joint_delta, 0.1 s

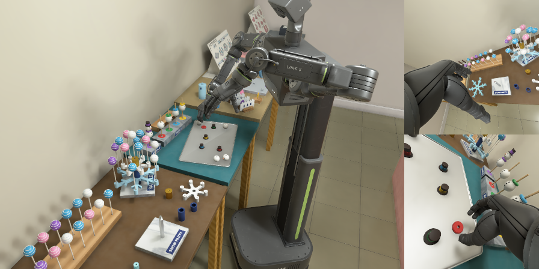R joints 33 80 -90 97 17 0 47, 350 -388 43, 0 0 -100, 86 51 0, 42, tips 13 12 105, 20 67 106, 5 67 105, -8 34 55, -18 32 50. L joints 18 114 2 117 103 -64 29, 427 375 532, 0 0 -100, -100 0 0, 81, tips 13 10 103, 18 -89 104, 3 -90 105, -11 -90 102, -24 -88 86. Torso joints 891. Base. Camera 638 1276 1058, -13 -82 -56, -99 16 0

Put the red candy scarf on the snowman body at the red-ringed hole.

R489492510491499500499501t500500500i500500500r500500500l500500500 L499500501500500500500500 B500500500
